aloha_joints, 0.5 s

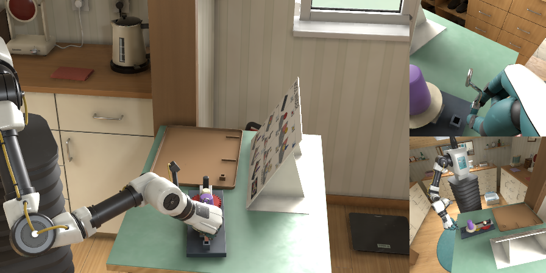R joints -4 40 108 34 -57 44, 464 -376 106, 16 36 -92, 92 -40 0, 0, tips 14 36 124, 16 54 125, 7 45 63, -10 43 56, -22 41 51. Torso joints 447. Base. Camera -58 -1540 1130, 35 79 -50, 91 -40 0
[-0.078, 0.695, 1.880, 0.596, -0.992, 0.770, 0.00, 0.014, 0.036, 0.124, 0.016, 0.054, 0.125, 0.007, 0.045, 0.063, -0.010, 0.043, 0.056, -0.022, 0.041, 0.051, 0.447, 0.000, 0.000, 0.000]

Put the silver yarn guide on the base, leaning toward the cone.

[-0.075, 0.655, 1.840, 0.577, -0.968, 0.734, 0.00, 0.019, 0.059, 0.115, 0.021, 0.031, 0.114, 0.007, 0.045, 0.063, -0.011, 0.044, 0.055, -0.021, 0.041, 0.052, 0.447, 0.000, 0.000, 0.000]
